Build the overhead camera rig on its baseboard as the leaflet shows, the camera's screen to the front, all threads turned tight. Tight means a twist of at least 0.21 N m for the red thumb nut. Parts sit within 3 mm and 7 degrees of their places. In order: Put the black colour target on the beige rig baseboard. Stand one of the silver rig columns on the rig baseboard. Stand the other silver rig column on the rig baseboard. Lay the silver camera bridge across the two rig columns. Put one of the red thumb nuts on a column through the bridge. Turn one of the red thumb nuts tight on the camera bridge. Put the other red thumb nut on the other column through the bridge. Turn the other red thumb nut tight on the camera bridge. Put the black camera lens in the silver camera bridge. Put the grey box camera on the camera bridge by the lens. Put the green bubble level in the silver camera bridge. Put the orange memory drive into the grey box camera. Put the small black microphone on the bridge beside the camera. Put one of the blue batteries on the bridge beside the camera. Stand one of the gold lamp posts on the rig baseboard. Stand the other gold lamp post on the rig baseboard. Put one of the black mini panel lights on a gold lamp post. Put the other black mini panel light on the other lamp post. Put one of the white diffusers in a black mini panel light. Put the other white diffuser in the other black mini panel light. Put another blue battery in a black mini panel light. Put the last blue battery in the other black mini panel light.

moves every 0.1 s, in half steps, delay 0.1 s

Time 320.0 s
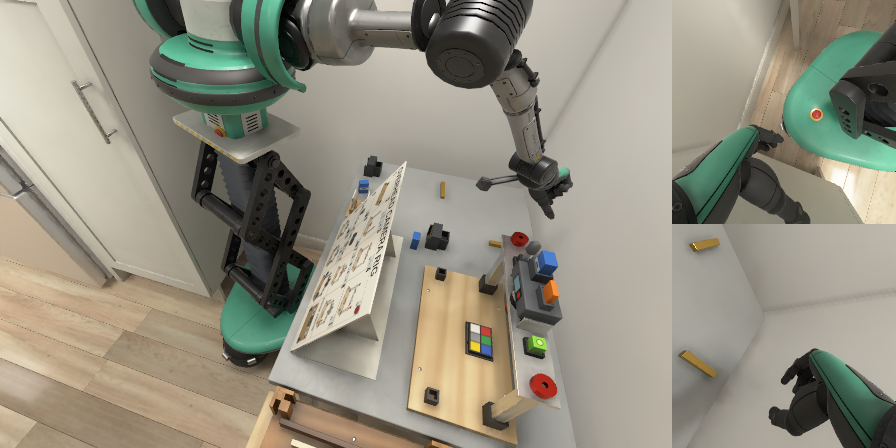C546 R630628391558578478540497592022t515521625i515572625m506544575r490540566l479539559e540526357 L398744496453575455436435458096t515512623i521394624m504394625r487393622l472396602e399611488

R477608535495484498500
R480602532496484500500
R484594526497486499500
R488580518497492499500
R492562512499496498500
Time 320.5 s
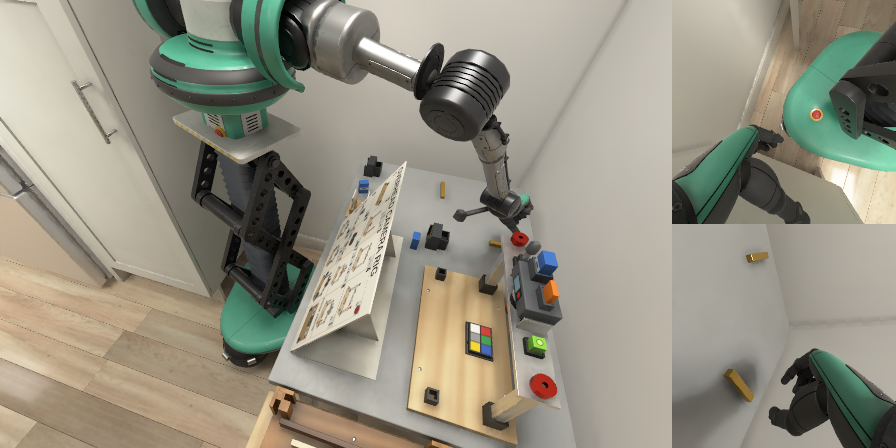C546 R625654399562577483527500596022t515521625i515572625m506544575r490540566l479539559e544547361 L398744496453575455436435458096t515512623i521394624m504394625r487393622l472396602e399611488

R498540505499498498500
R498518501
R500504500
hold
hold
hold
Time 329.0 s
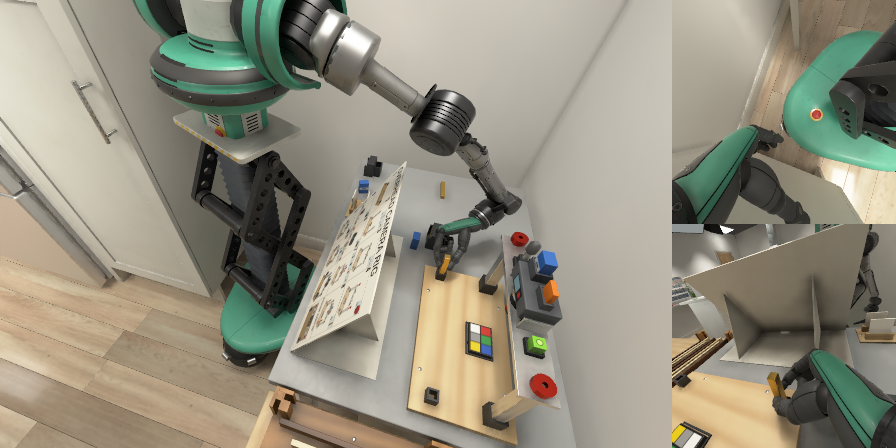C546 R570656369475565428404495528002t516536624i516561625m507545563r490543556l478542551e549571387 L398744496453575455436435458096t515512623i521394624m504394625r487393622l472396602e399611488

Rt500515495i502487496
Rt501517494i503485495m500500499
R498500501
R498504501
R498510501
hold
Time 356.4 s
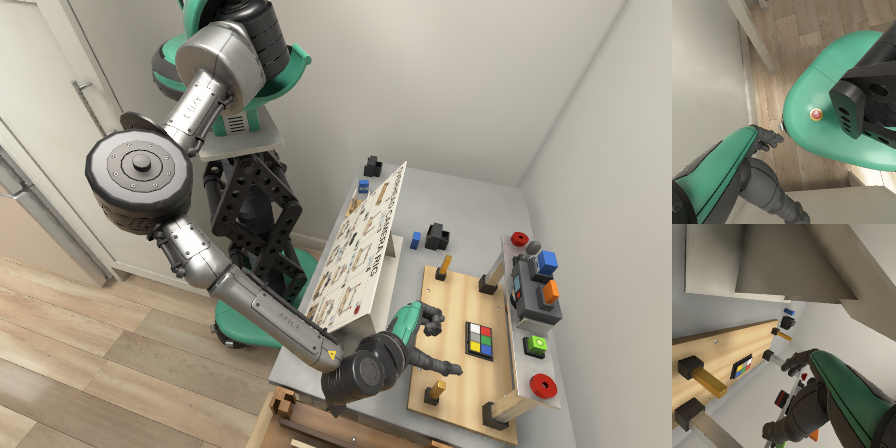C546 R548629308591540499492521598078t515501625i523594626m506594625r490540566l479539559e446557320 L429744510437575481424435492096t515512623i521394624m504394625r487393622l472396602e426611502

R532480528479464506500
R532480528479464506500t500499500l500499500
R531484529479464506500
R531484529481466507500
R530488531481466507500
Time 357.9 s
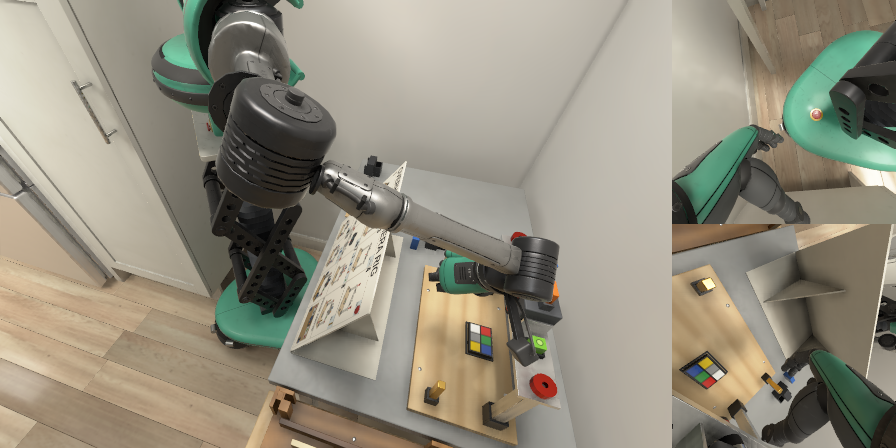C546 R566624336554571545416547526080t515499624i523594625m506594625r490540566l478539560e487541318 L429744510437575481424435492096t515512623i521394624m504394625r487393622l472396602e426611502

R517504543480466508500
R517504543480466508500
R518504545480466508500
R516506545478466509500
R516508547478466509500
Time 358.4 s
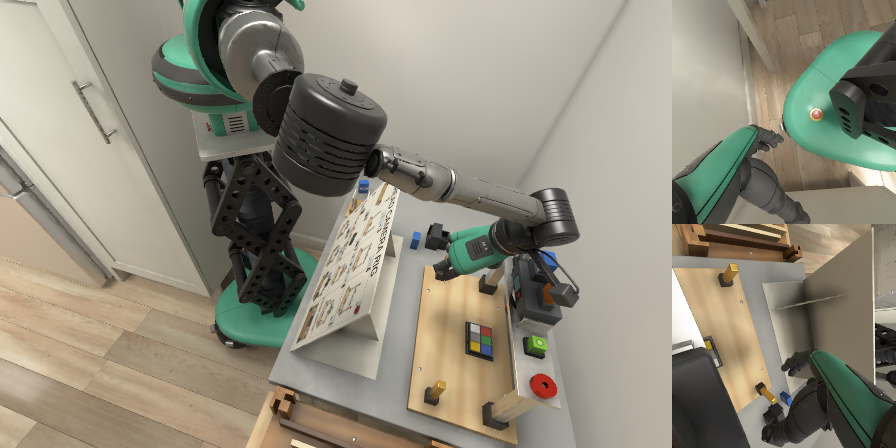C546 R568625346536581546410543494080t515499624i523594625m506594625r490540566l478539560e497541322 L429744510437575481424435492096t515512623i521394624m504394625r487393622l472396602e426611502

R517508549480466508500
R515510550479466506500
R513510551479466506500
R512510553479466506500
R514510557479466506500e554498545
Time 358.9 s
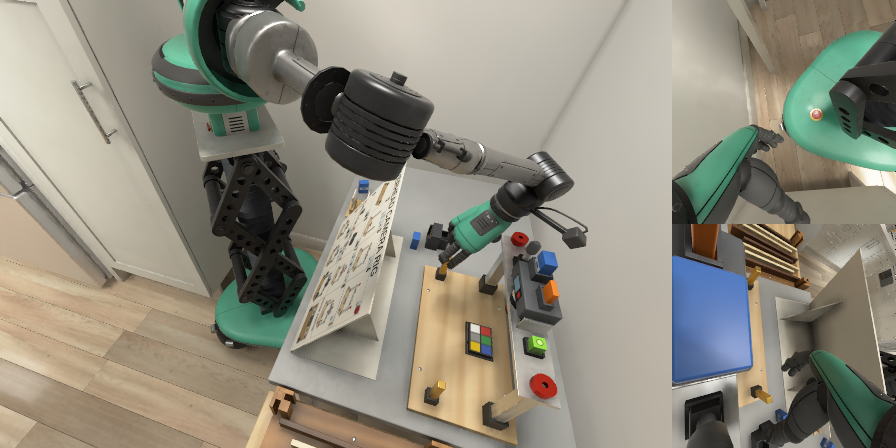C546 R572628358518591537415533459080t515499624i523594625m506594625r490540566l478539560e510542330 L429744510437575481424435492096t515512623i521394624m504394625r487393622l472396602e426611502

R511510560478464504500
R510508565478464504500
R506510571477464502500
R507510577479466502500
R505512580480466499500
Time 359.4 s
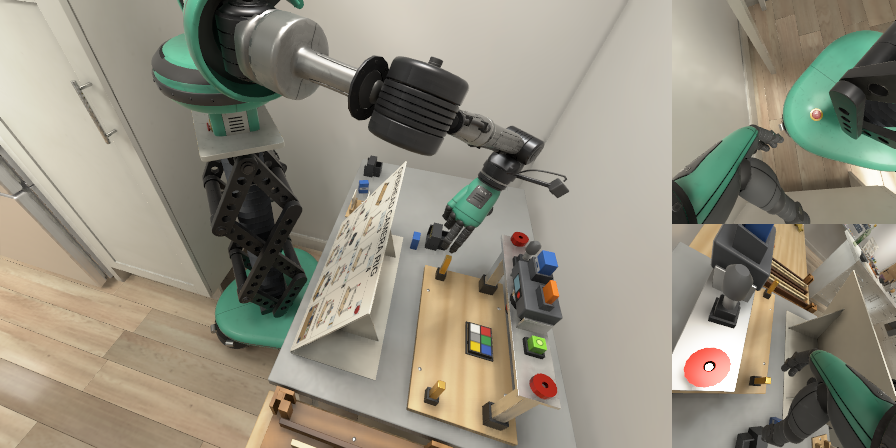C546 R573631374504597522432519429080t515499624i523594625m506594625r490540566l478539560e523543342 L429744510437575481424435492096t515512623i521394624m504394625r487393622l472396602e426611502

R504512582480464499500
R502514587480464499500
R503520589480464499500
R501532584480466499500
R501556562485474500500
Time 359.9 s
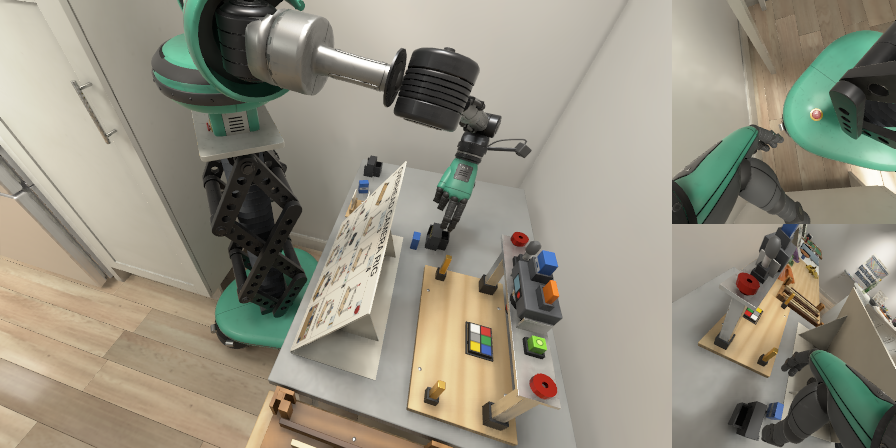C546 R574637397500600504461504408080t515499624i523594625m506594625r490540566l478539560e535547366 L429744510437575481424435492096t515512623i521394624m504394625r487393622l472396602e426611502

R500574539491484499500
R500572517497492499500
R500554504
R500528500
R499510498
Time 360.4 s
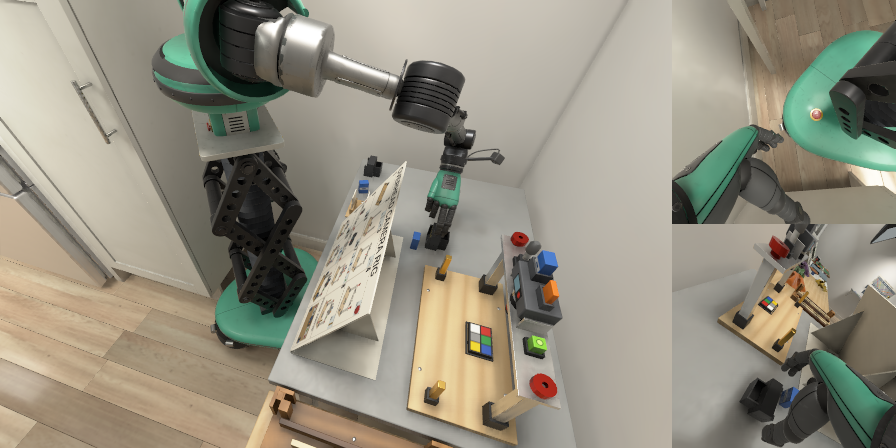C546 R574651402500600500468500405080t515499624i523594625m506594625r490540566l478539560e536554376 L429744510437575481424435492096t515512623i521394624m504394625r487393622l472396602e426611502

hold
hold
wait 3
R497512497
R496524495t500504500i500496500m500497500
R495534493t500509500i500491500m500491500e502514516
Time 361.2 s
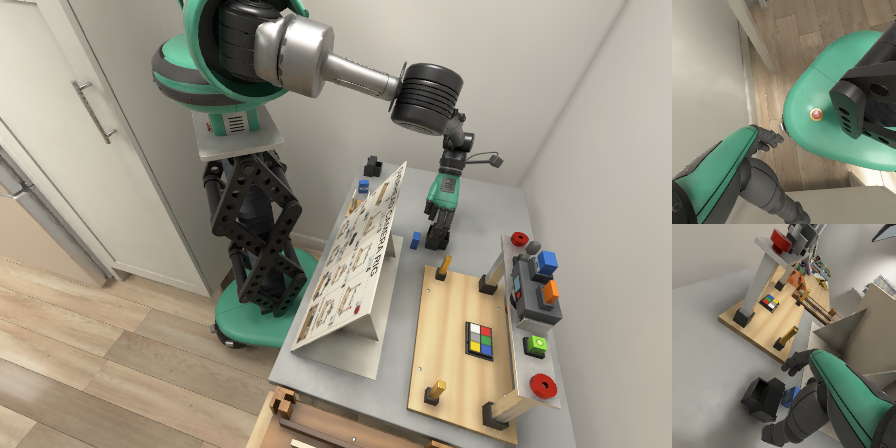C546 R574653402500600500468500405080t515499624i523594625m506594625r490540566l478539560e536556376 L429744510437575481424435492096t515512623i521394624m504394625r487393622l472396602e426611502

R497534497t500513500i500487500m500488500e501514519
R497532499500500500500t500512500i500487500m500488500e498518516
R498528501t500511500i500489500m500489500
R500518500t500505500i500498500m500498500
R500508500t501514499i500495500m500496499r500500497l501501498
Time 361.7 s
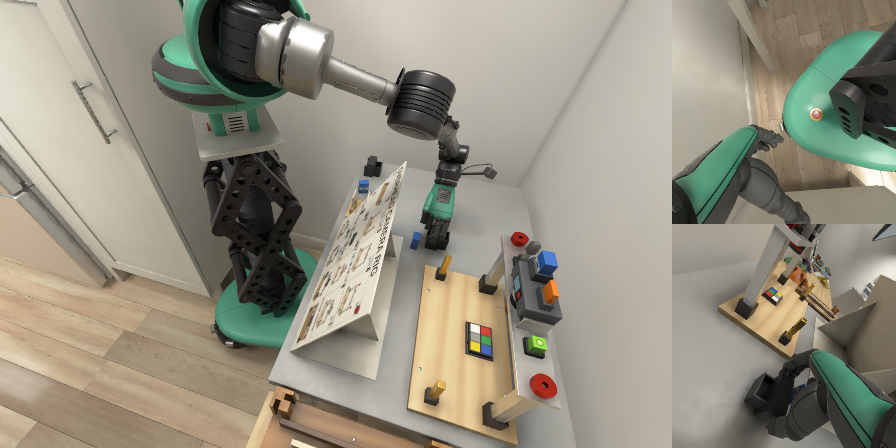C546 R573661401500600500468500405055t515511624i523580625m506580625r490540566l478539560e536560380 L429744510437575481424435492096t515512623i521394624m504394625r487393622l472396602e426611502

Rt502525496i499490499m500492498
Rt502526496i499488499m500490498r500500497l501501497
Rt502527495i499485498m500487497r500500497l501500497
Rr500500497
Rr500500497l500500498
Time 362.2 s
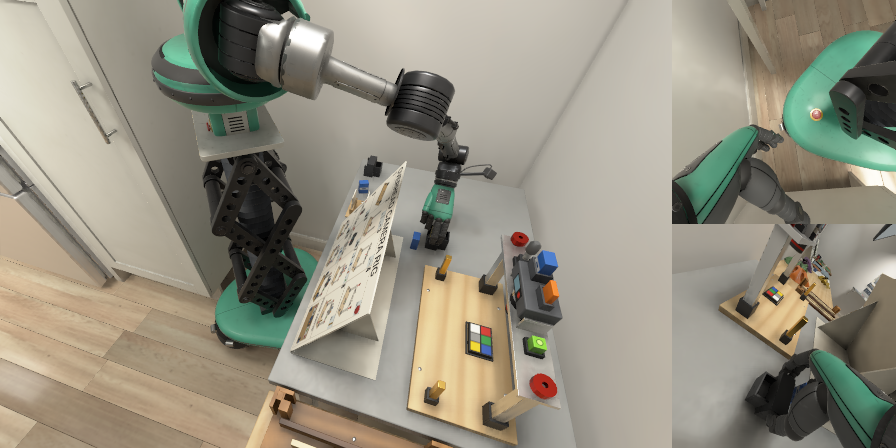C546 R573662401500600500468500405053t515513624i524580625m507581625r490540562l479540556e535560380 L429744510437575481424435492096t515512623i521394624m504394625r487393622l472396602e426611502

Rt502527495r500500497l500500498
hold
Rr500501497l500501498
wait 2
R499482498r499501499l500501498
R499458498500502500500
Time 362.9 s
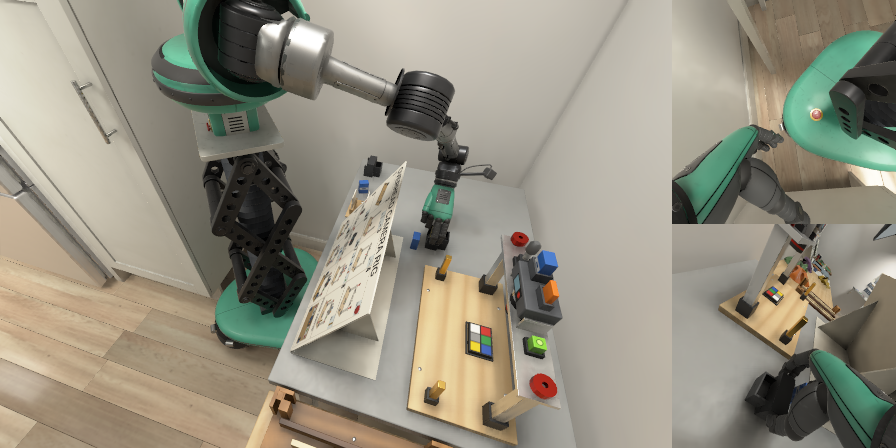C546 R573661401500600500468500405053t515513624i524580625m507580625r490541557l479541552e535560380 L429744510437575481424435492096t515512623i521394624m504394625r487393622l472396602e426611502

R502434499500508500500
R500420500501516502500t503527495r500501499
R499408496501528502500
R496406489500538500500
R493412477498542501500
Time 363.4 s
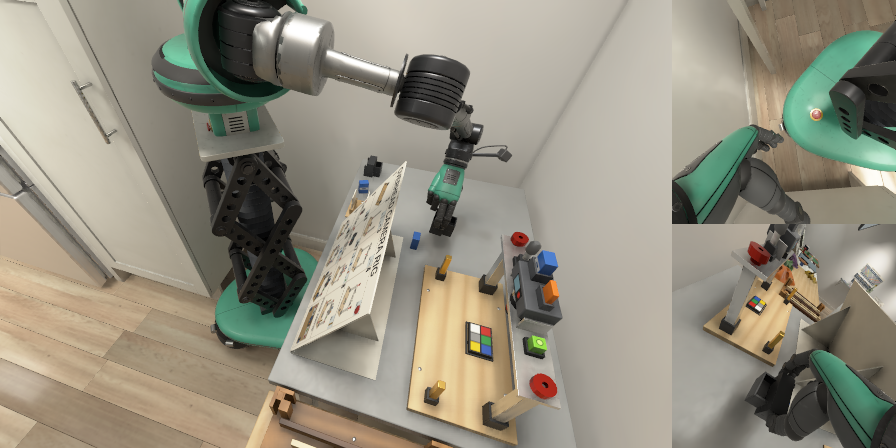C546 R573640400500600500451500413053t516513624i524580625m507580625r490542556l478541551e536549371 L429744510437575481424435492096t515512623i521394624m504394625r487393622l472396602e426611502

R490422463498542501500
R487438445500542500500
R483452429500540500500
R478468410501540502500
R475480398501540502500
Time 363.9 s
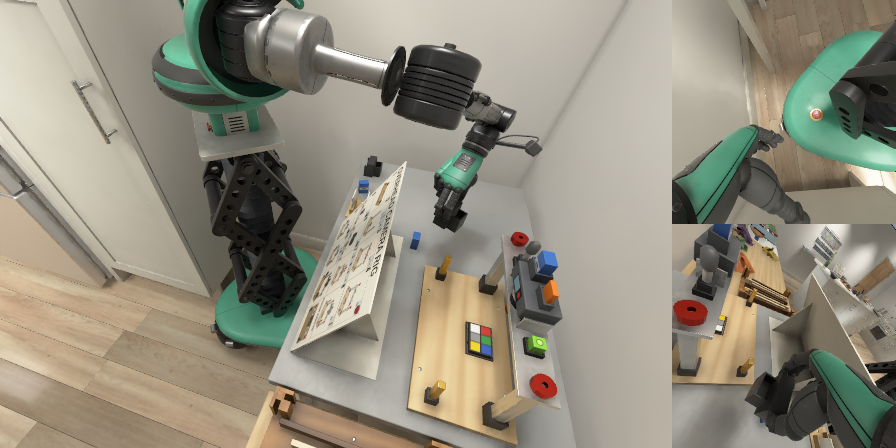C546 R569626385500600500424500436053t516513624i524580625m507580625r490542556l478541551e531543355 L429744510437575481424435492096t515512623i521394624m504394625r487393622l472396602e426611502

R471492389500540500500
R472498384500536500500
R472500384500536500500
R472498384498536501500
R471498387498536501500
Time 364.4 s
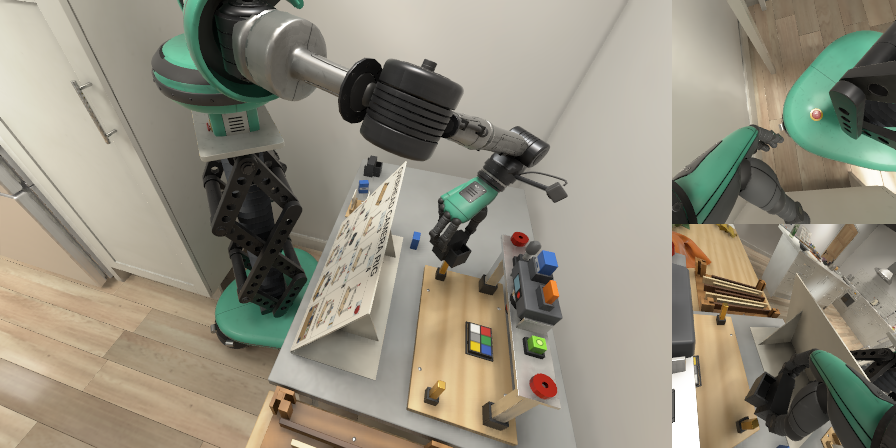C546 R563625359501600500408501461053t516513624i524580625m507580625r490542556l478541551e520542339 L429744510437575481424435492096t515512623i521394624m504394625r487393622l472396602e426611502

R470500385498536501500
R470500385500536500500
R472500384500536500500
R473498386500536500500
R471498387498536501500
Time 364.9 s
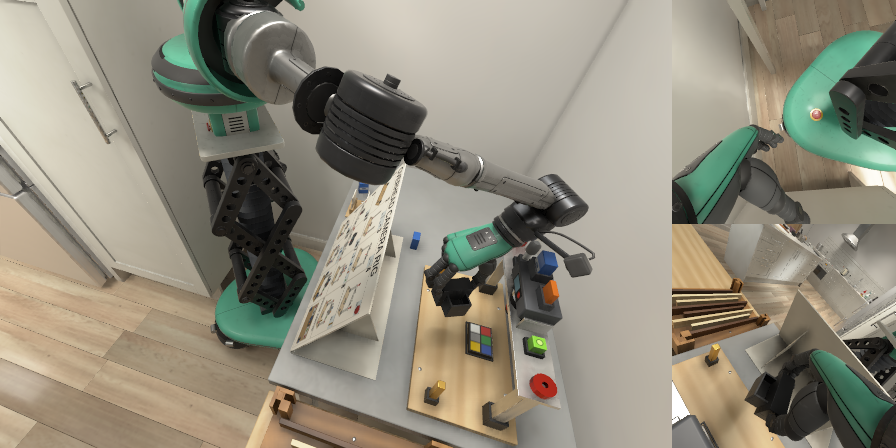C546 R556625330500600500400500493053t516513624i524580625m507580625r490542556l478541551e508542328 L429744510437575481424435492096t515512623i521394624m504394625r487393622l472396602e426611502

R471498387498536501500
R471502389500534500500
R474512396500532500500
R480522411497528499500
R488532442497518499500
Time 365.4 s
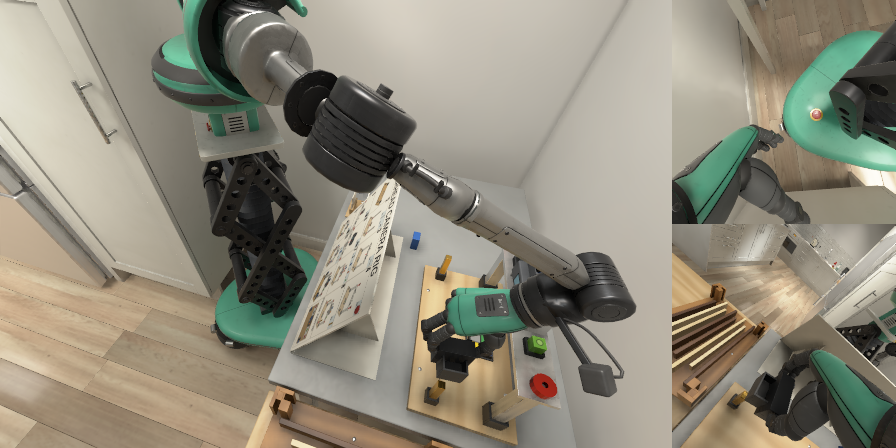C546 R549626302500600500403500523053t516513624i524580625m507580625r490542556l478541551e505544326 L429744510437575481424435492096t515512623i521394624m504394625r487393622l472396602e426611502

R495534470497508499500
R498524490
hold
R500500500500500500500
hold
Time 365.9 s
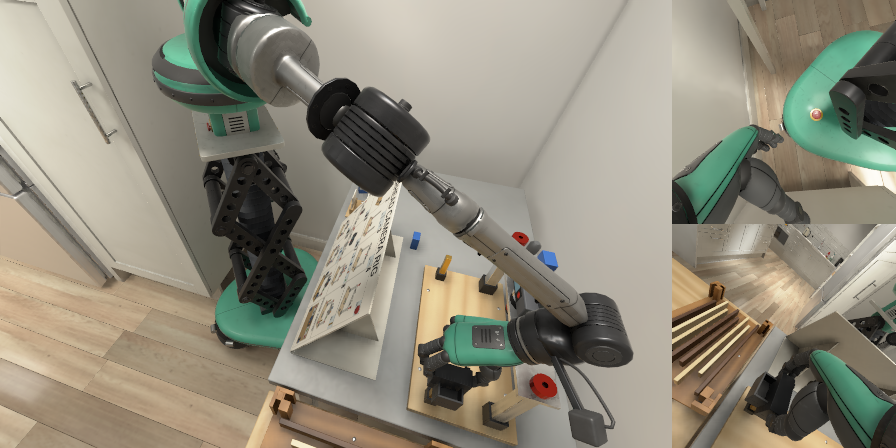C546 R548632296500600499404500529053t516513624i524580625m507580625r490542556l478541551e510548330 L429744510437575481424435492096t515512623i521394624m504394625r487393622l472396602e426611502

hold
hold
hold
R499508503497500499500
R500518504
R498520505
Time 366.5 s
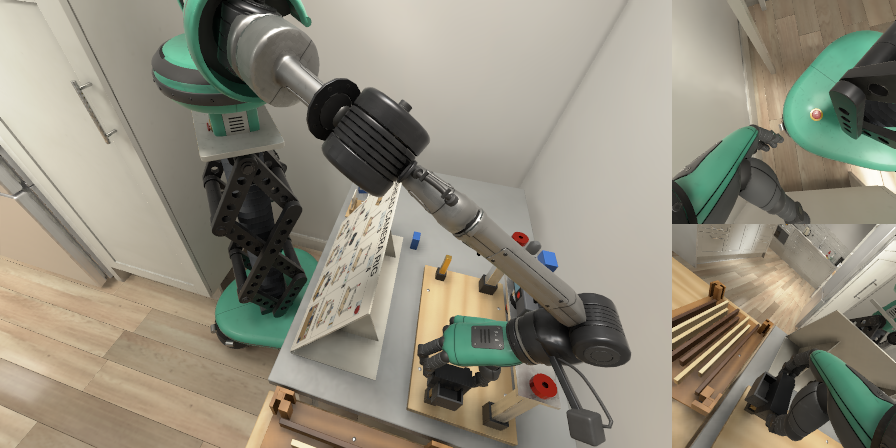C546 R548633296501600498404501529053t516513624i524580625m507580625r490542556l478541551e510548330 L429744510437575481424435492096t515512623i521394624m504394625r487393622l472396602e426611502

R498514505
R499512503
R501512502
hold
hold
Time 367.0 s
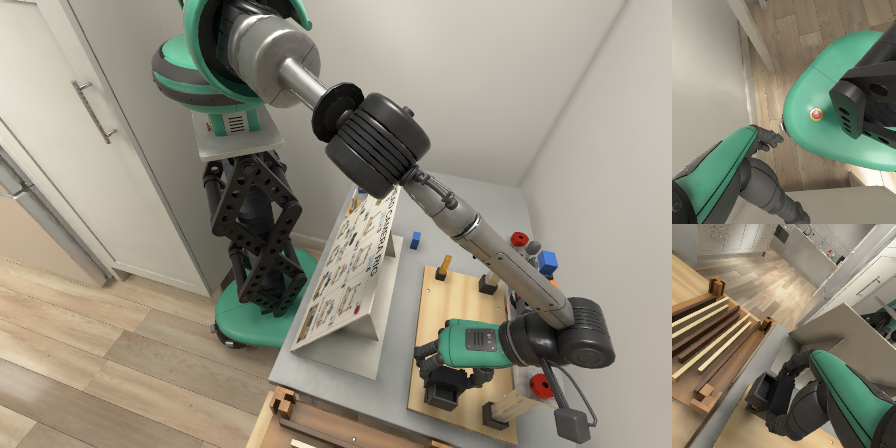C546 R548638297501600498404501529053t516513624i524580625m507580625r490542556l478541551e511551332 L429744510437575481424435492096t515512623i521394624m504394625r487393622l472396602e426611502

hold
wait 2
R500508500
R500516500
hold
R501504502
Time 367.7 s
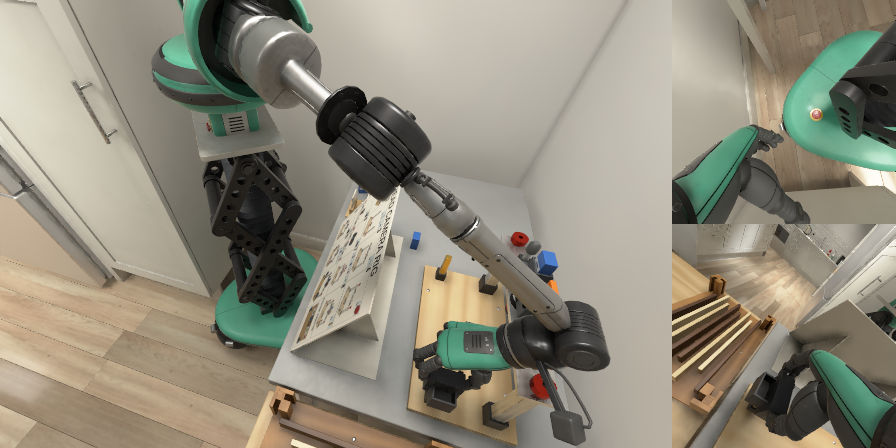C546 R547640297501600498404501529053t516513624i524580625m507580625r490542556l478541551e512552333 L429744510437575481424435492096t515512623i521394624m504394625r487393622l472396602e426611502

hold
hold
R500504500
R500508500
hold
Rt501521497i499489499m499491499r500501500
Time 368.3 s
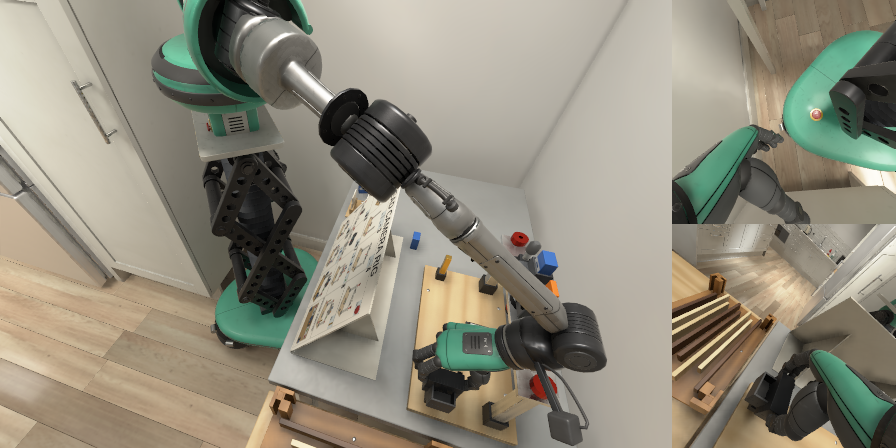C546 R547641297500600498404501529053t516513624i524580625m507580625r490542556l478541551e513553334 L429744510437575481424435492096t515512623i521394624m504394625r487393622l472396602e426611502

Rt500507500i500496500m500497500r500501500
R500500500t500499500i500501500m500501500r500499500
Rt500499500i500501500m500501500r500499500
Rt500499500i500502500m500502500
Rt500498500i500502500m500502500
Rt500495500i500506500m500506500r500500501l500499501
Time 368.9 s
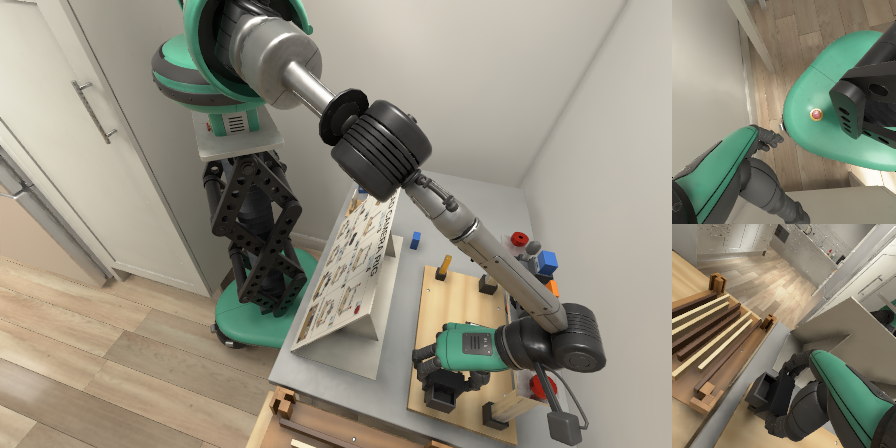C546 R547641297501600498404501529057t516510625i524582625m507582625r490542556l478541551e513553334 L429744510437575481424435492096t515512623i521394624m504394625r487393622l472396602e426611502

R500498500t500494500i500506500m500506500r500498503l501497503
R500494500t500496500r500499506l500498505
R500480500
R500464506r500500503l500500503
R504462531r500500502l500501503
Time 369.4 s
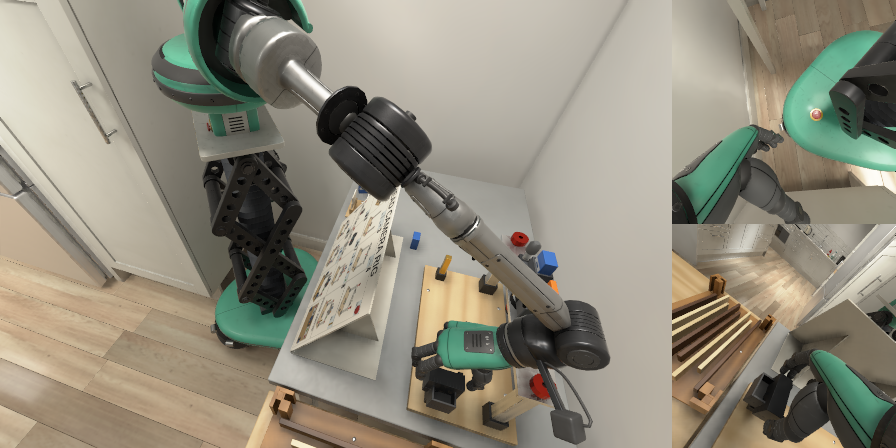C546 R548638297501600498404501529069t516505625i524588626m507588625r490541562l478539556e512552333 L429744510437575481424435492096t515512623i521394624m504394625r487393622l472396602e426611502

R507472562502500499500t499498500i500502500m500502500r500500502
R511486588r500500502l501500502
R513494604504502500500r500500502
R516500612504502500500r500500502l501500501
R517502614506502500500r500500502l500500501
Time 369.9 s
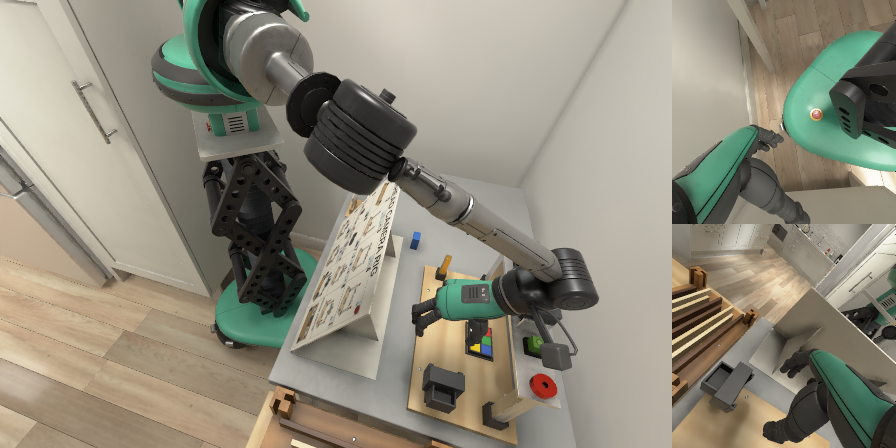C546 R550633316501600500405501530072t515503625i524590626m507590625r490540564l479539559e505545327 L429744510437575481424435492096t515512623i521394624m504394625r487393622l472396602e426611502

R515502614
R514502613506500498500
R514502613506500498500
R514500613
R515500614504500500500
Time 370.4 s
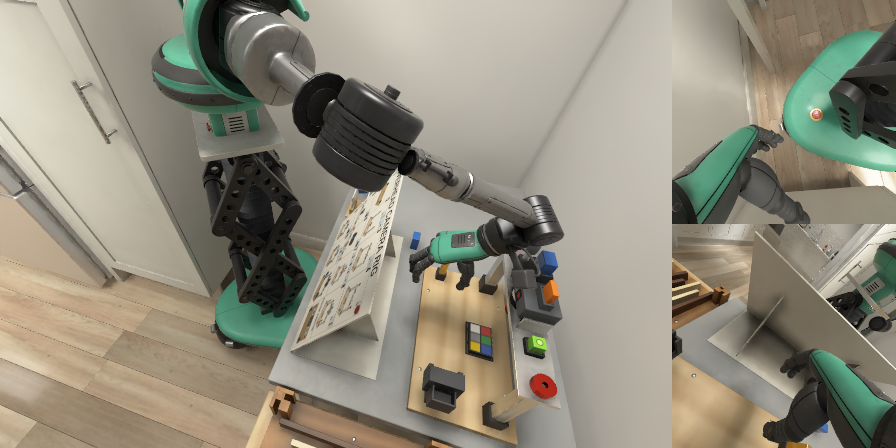C546 R554634345502600503405501530073t515503625i524590626m507590625r490540566l478539559e507545328 L429744510437575481424435492096t515512623i521394624m504394625r487393622l472396602e426611502

R516502612506500500500e534502527
R516502612e538500530 Le500500500
R514500613506502498500
R510502612
R508502613506500498500
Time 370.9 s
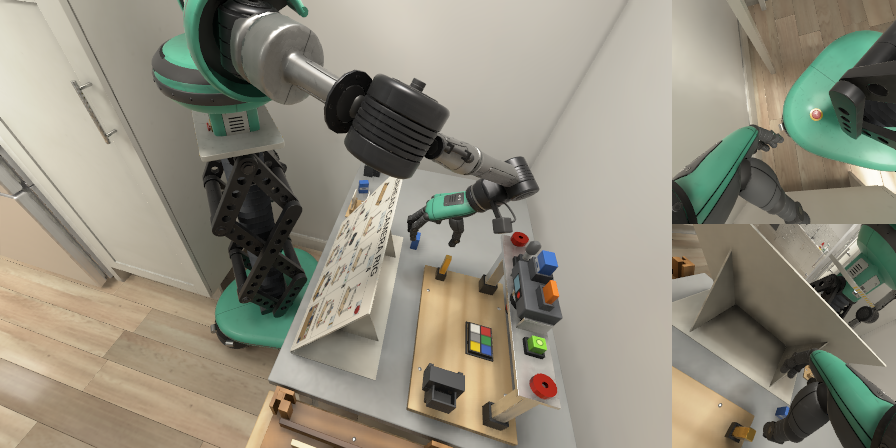C546 R557634374503600506405501531073t515503625i524590626m507590625r490540566l478539559e516546335 L429744510437575481424435492096t515512623i521394624m504394625r487393622l472396602e426611502

R502504613
R497506613506500498500
R491508613
R486510611506502498500e530508544
R481510611e530508548
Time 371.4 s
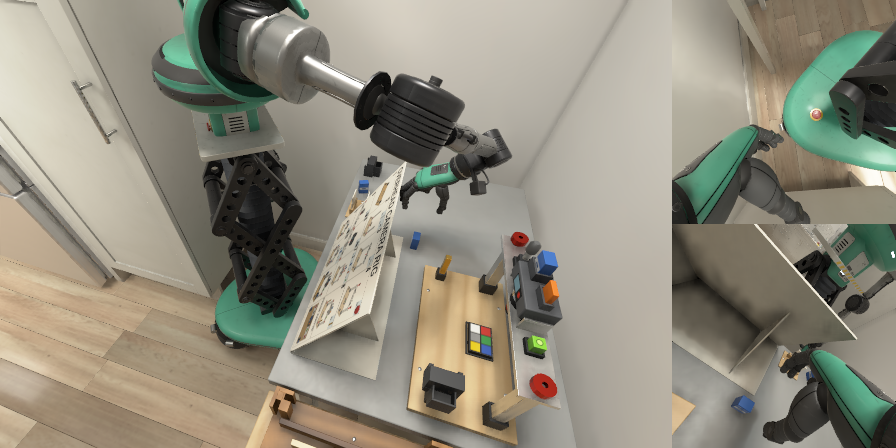C546 R556636406504599510405501531073t515503625i524590626m507590625r490540566l478539559e526549348 L429744510437575481424435492096t515512623i521394624m504394625r487393622l472396602e426611502

R478510609506500498500e529510551 Le500500500
R475512611
R474514609506500498500
R474512609
R474512609506502500500
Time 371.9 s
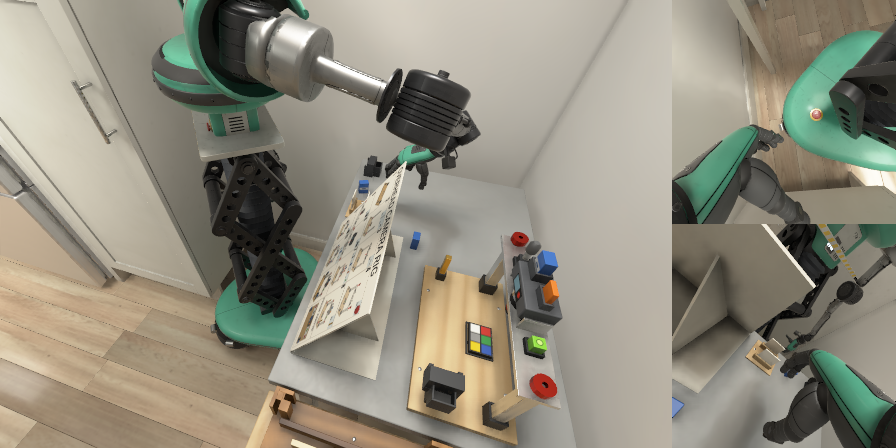C546 R551639432505599513405501531073t515503625i524590626m507590625r490540566l478539559e532552360 L429744510437575481424435492096t515512623i521394624m504394625r487393622l472396602e426611502

R474512609
R474512609506500498500
R474512609
R472512610506500498500
R472512610
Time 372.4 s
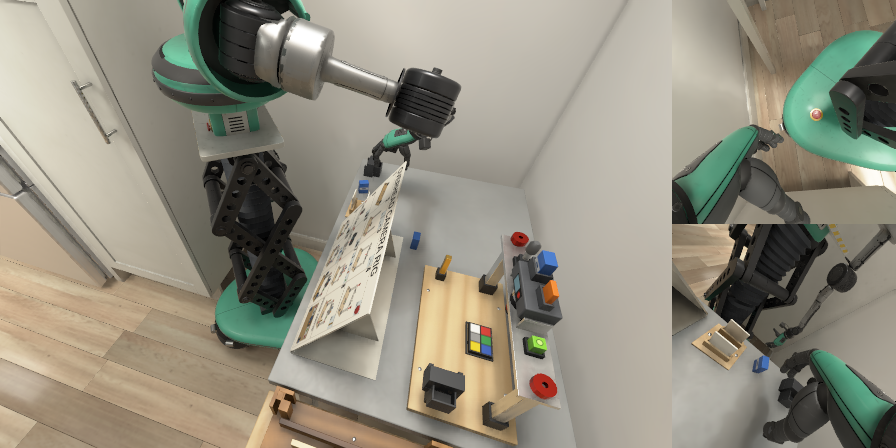C546 R544642460505599516405500531073t515503625i524590626m507590625r490540566l478539559e536557378 L429744510437575481424435492096t515512623i521394624m504394625r487393622l472396602e426611502

R474514609506502498500
R477520599
R480528585504500499500
R486534557504500499500
R492536529
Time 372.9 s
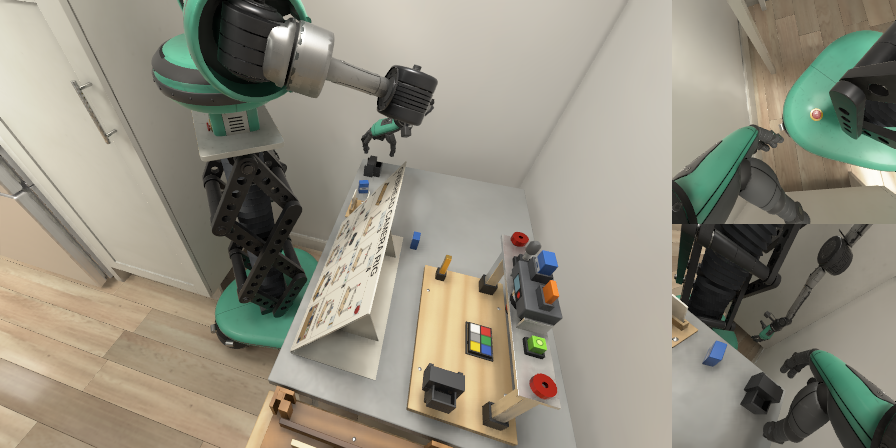C546 R538648485506598518405499532073t515503625i524590626m507590625r490540566l478539559e534564400 L429744510437575481424435492096t515512623i521394624m504394625r487393622l472396602e426611502

R498524507
hold
hold
hold
hold
hold
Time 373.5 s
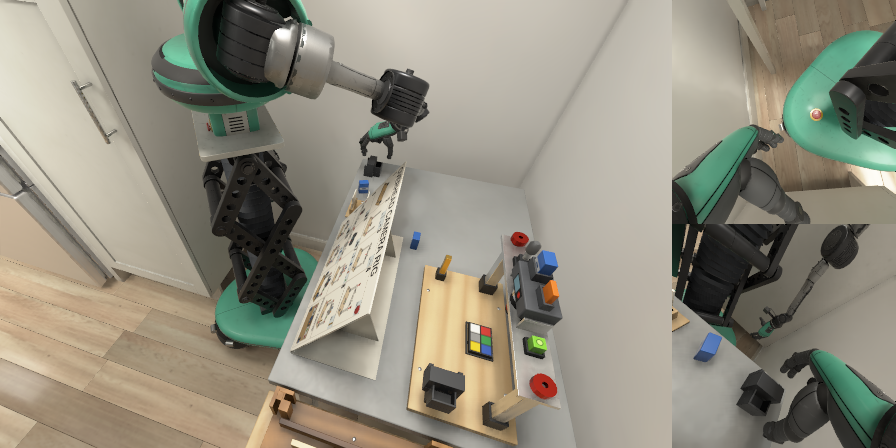C546 R537652487507598519405500532073t515503625i524590626m507590625r490540566l478539559e531567405 L429744510437575481424435492096t515512623i521394624m504394625r487393622l472396602e426611502

hold
hold
hold
R503500501
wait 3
R497514497
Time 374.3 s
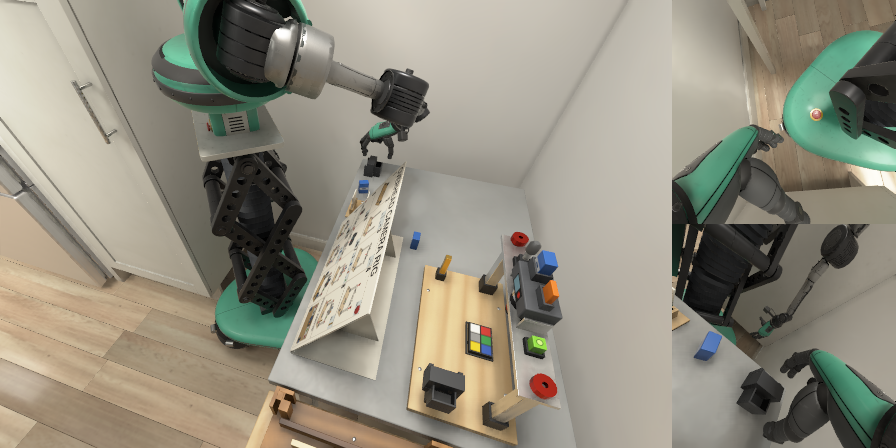C546 R538652488507598519405500532073t515503625i524590626m507590625r490540566l478539559e531567405 L429744510437575481424435492096t515512623i521394624m504394625r487393622l472396602e426611502

R493530494t500502500i500498500m500497500
R493540494501500502500t500507500i500492500m500492500
R497540497t500511500i500489500m500488500
R497542499t500511500i500488500m500488500
R500538500t500510500i500488500m500488500
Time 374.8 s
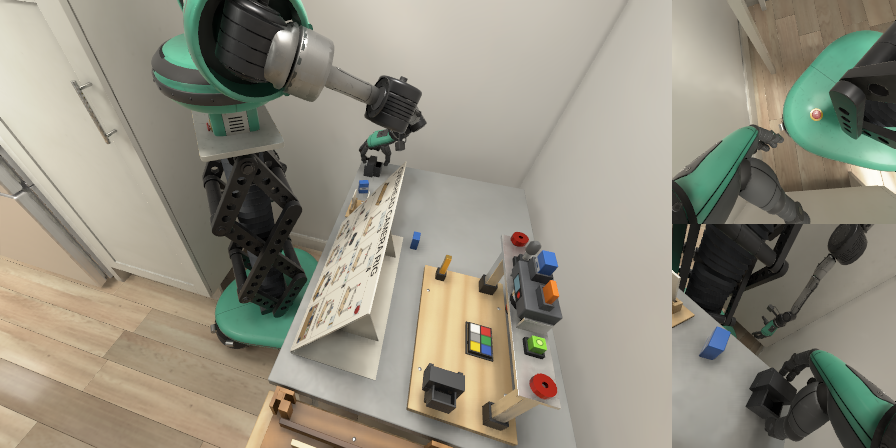C546 R537660487506598520405499532056t515510625i524581626m507581625r490540566l478539559e529571407 L429744510437575481424435492096t515512623i521394624m504394625r487393622l472396602e426611502

R500522500t500510500i500495500m500495500
Rt500499500i500499500m499500500
Rt501509499i499497499m499497499r500500499l500500499
Rt502519496i499491498m499491497r500500497l501500497
R500502500t503526494i499487497m500488496
Rr500500497
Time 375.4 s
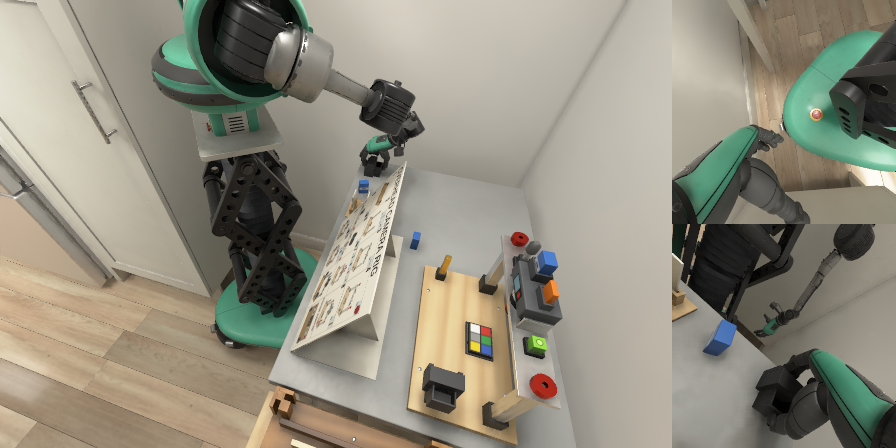C546 R537664487506598520405499532046t514515625i524575625m506576625r490540565l479539558e527574409 L429744510437575481424435492096t515512623i521394624m504394625r487393622l472396602e426611502

Rt502526495i499486498m500486497r500500497l501500498
Rl500500498
Rr500500497l500500498
Rt502527494r500500497l500500498
hold
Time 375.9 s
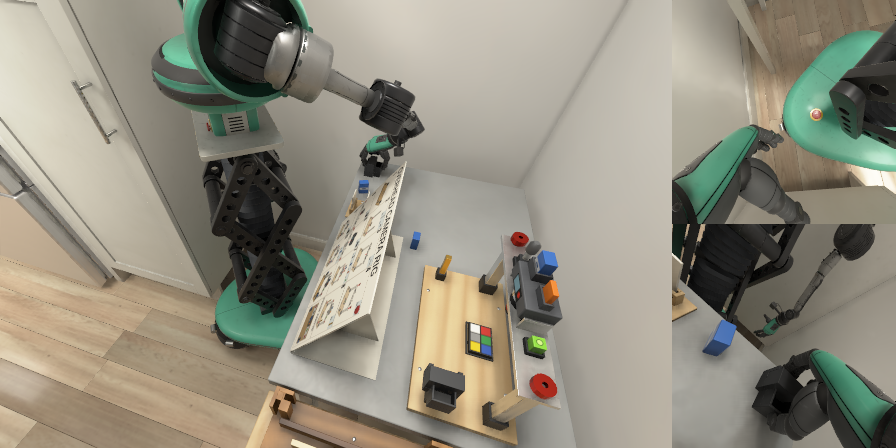C546 R536664487506598520405499532045t515515624i524574625m506574625r490540560l479539555e527574409 L429744510437575481424435492096t515512623i521394624m504394625r487393622l472396602e426611502

Rr500501497l500501498
R502498499
R502482499
R503462497r499501499l500501499
R512448482500492500500
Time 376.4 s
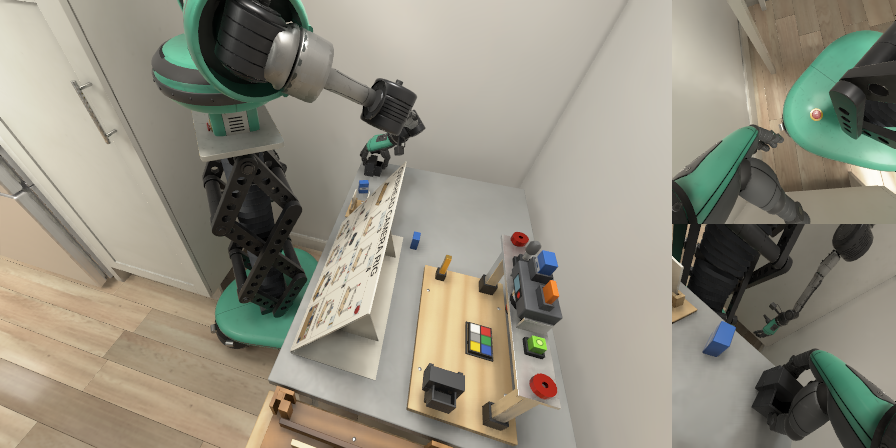C546 R537662487506598520405499532045t515515624i524574626m507575625r491541557l479540552e527573409 L429744510437575481424435492096t515512623i521394624m504394625r487393622l472396602e426611502

R524448463500484500500
R539454440500472500500i498486497r500501499l500501499
R551462422500464500500
R558466413498462501500e515472479
R557468411498462501500e515472483
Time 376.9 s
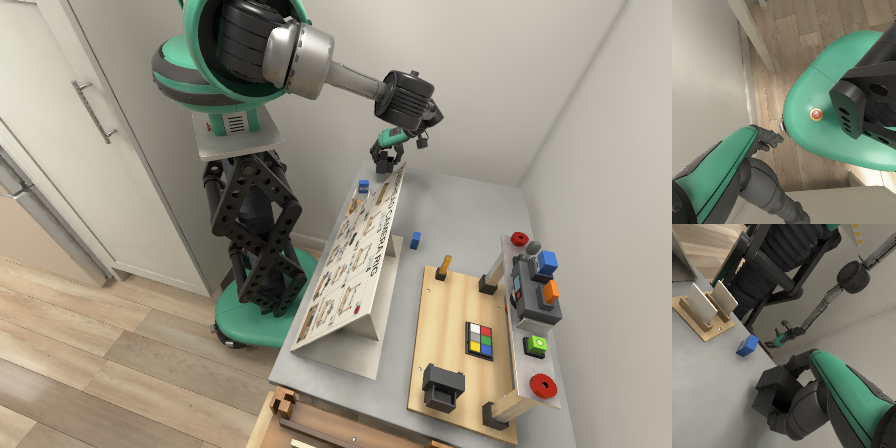C546 R547650471502598521400500509045t515515624i524574626m506575625r490542556l478542551e533565399 L429744510437575481424435492096t515512623i521394624m504394625r487393622l472396602e426611502

R558466413498460501500
R558466413498460501500
R556468412498460501500
R555468410498460501500
R549470406498460501500
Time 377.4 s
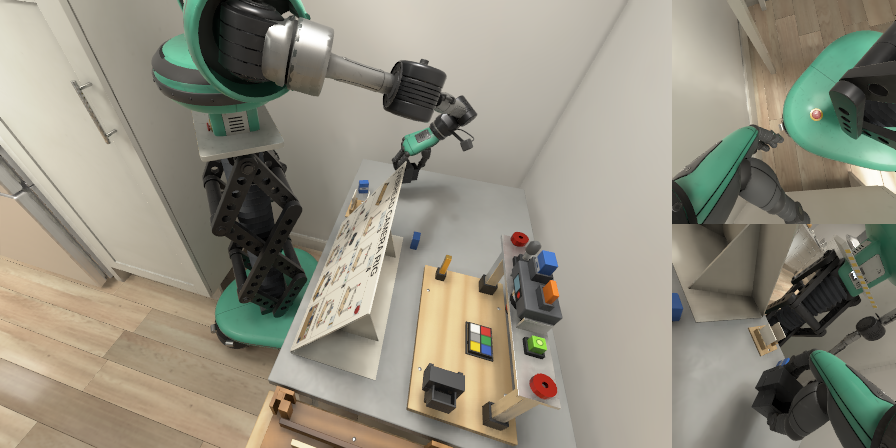C546 R560642451495598521403500477045t515515624i524574626m506574625r490542556l478542551e536560396 L429744510437575481424435492096t515512623i521394624m504394625r487393622l472396602e426611502

R543472406498460501500
R534476401498460501500
R529476398498460501500
R521478395498460501500
R514480393498460501500
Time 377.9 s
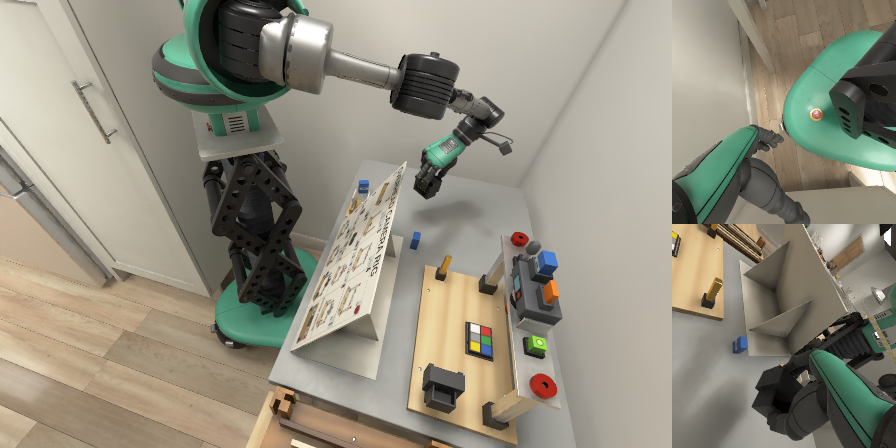C546 R569636426488598518416500445045t515515624i524574626m506574625r490542556l478542551e537554387 L429744510437575481424435492096t515512623i521394624m504394625r487393622l472396602e426611502

R508484389497460499500
R506484390499462498500
R504484389498462501500
R502484390498462501500e484468431
R502484390498460501500
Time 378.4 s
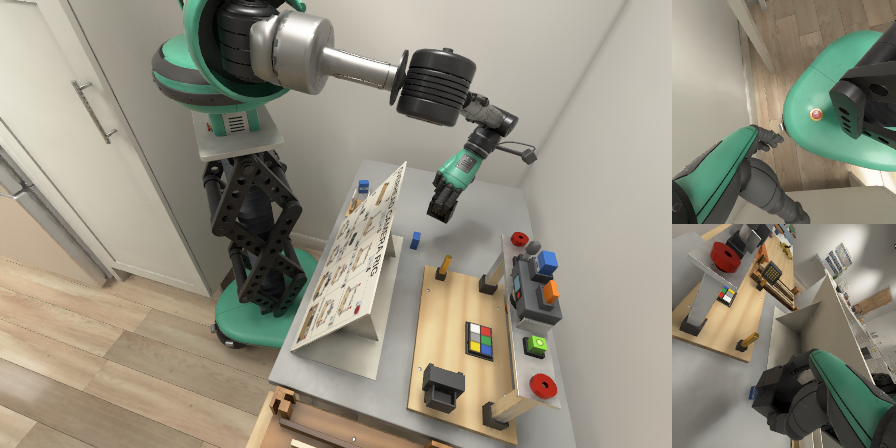C546 R571632397483598512440500420045t515515624i524574626m506574625r490542556l478542551e536548368 L429744510437575481424435492096t515512623i521394624m504394625r487393622l472396602e426611502

R503486392498462501500
R501498399498464501500
R502512413498470501500
R501526444498480501500
R501532470498490501500
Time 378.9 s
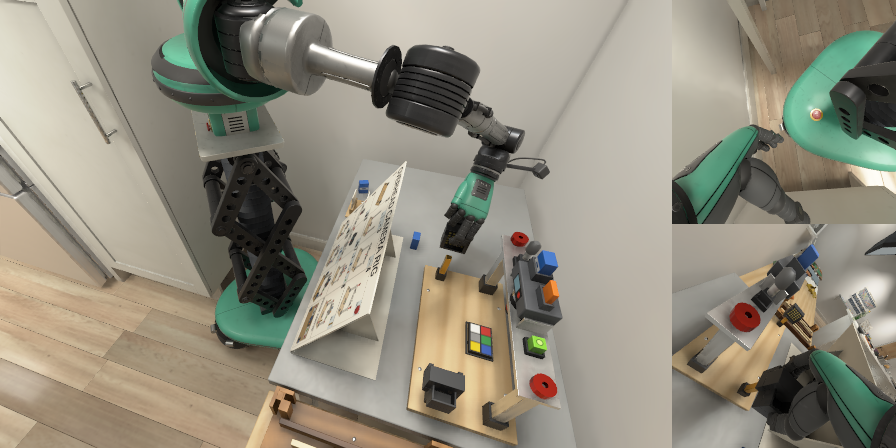C546 R571632372480598507467500406045t515515624i524574626m506574625r490542556l478542551e530542352 L429744510437575481424435492096t515512623i521394624m504394625r487393622l472396602e427611502

R501524491499496498500
hold
hold
hold
hold
